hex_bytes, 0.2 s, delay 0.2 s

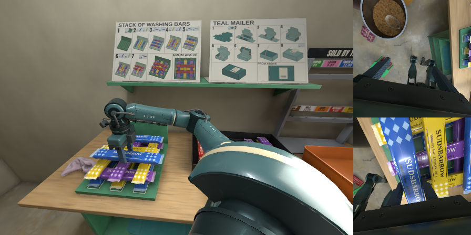R -206 357 372, -1 100 0, 13 0 99, 47. L -453 146 -53, 0 100 0, 57 0 82, 110. Base. Head -55 26. Camera 506, 0 44 90, 100 0 0

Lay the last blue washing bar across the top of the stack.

8517D987F7F87F77F6AA7800800800800800800000800800800800800
